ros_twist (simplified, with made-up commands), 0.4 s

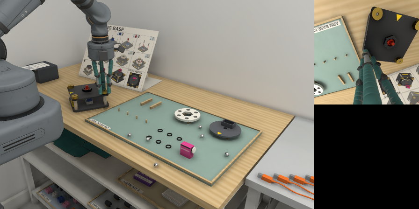R 501 195 878, 0 0 -100, -45 89 0, 24. Camera -171 -648 1319, 69 58 -43, 64 -77 1

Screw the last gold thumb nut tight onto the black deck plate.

twist: {linear: {x: 0.000, y: 0.000, z: 0.000}, angular: {x: 0.00, y: 0.00, z: 0.96}}
gripper: {position: 0.039}
